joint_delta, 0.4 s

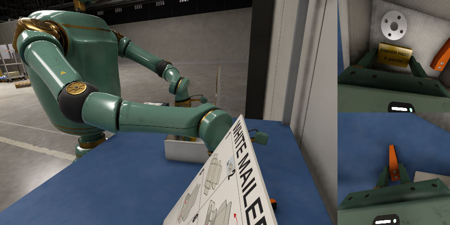R joints 61 35 -56 53 67 -68 12, 665 -380 23, 42 -8 -90, 33 -92 23, 26. L joints 68 5 -85 77 81 -98 97, 491 -24 20, 17 -2 -99, -9 -100 0, 86. Torso joints 319. Base. Camera 576 -761 377, -21 92 -33, 98 20 -6

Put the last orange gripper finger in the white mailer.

R497569514654534397601474 L550514518560578425557500 B500500500
